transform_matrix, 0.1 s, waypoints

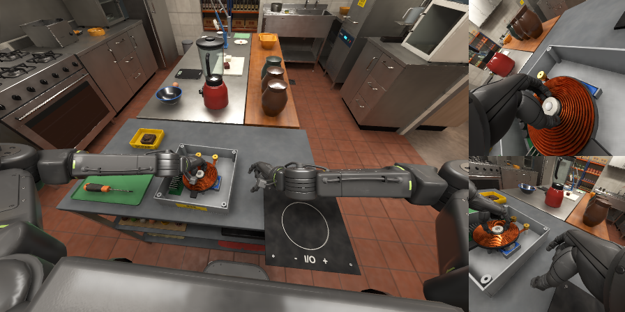R 403 -24 153, -6 43 -90, 99 16 1, 40, tips 12 3 105, 13 75 105, 5 36 62, -8 34 56, -17 33 50. L 458 185 76, 0 0 -100, -94 34 0, 38, tips 13 -13 105, 20 -63 105, 5 -65 105, -8 -36 47, -18 -35 43. Base. Head 6 52. Camera 129 8 628, 62 6 -78, 10 -99 0
right matrix: -0.144 0.988 -0.064 0.403 0.889 0.158 0.430 -0.024 0.435 0.005 -0.901 0.153; gripper: 0.040; thumb: 0.012 0.003 0.105; index: 0.013 0.075 0.105; middle: 0.005 0.036 0.062; ring: -0.008 0.034 0.056; little: -0.017 0.033 0.050
left matrix: -0.343 -0.939 -0.003 0.458 -0.939 0.343 -0.002 0.185 0.003 0.002 -1.000 0.076; gripper: 0.038; thumb: 0.013 -0.013 0.105; index: 0.020 -0.063 0.105; middle: 0.005 -0.065 0.105; ring: -0.008 -0.036 0.047; little: -0.018 -0.035 0.043
base: 0.000 0.000 0.000
head: 0.100 0.899

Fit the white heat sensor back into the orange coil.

right matrix: -0.139 0.988 -0.064 0.403 0.889 0.153 0.431 -0.024 0.436 0.003 -0.900 0.153; thumb: 0.012 0.004 0.104; middle: 0.006 0.036 0.062; ring: -0.008 0.034 0.055
left gripper: 0.040; thumb: 0.013 -0.012 0.105; index: 0.020 -0.064 0.105; middle: 0.005 -0.066 0.105
